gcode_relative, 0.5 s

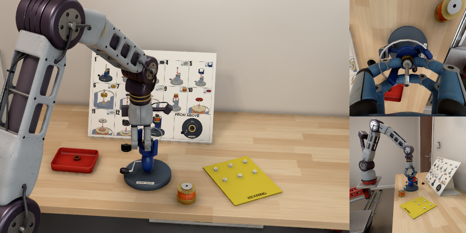R 762 -238 112, 0 1 -100, -99 -15 -1, 19, tips 18 -18 131, 18 17 130, -18 7 127, -18 -8 127. Camera -517 -414 952, 87 5 -50, 7 -100 1

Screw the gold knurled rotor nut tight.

G91 G1 X6.9 Y-0.8 Z-0.4 A0.1 B0.3 C-20.9 S21.5
M100 (thumb) -0.1 -6.9 2.7
M100 (index) 0.0 10.8 5.3
M100 (middle) 0.0 1.7 0.4
M100 (ring) 0.0 -1.7 0.2
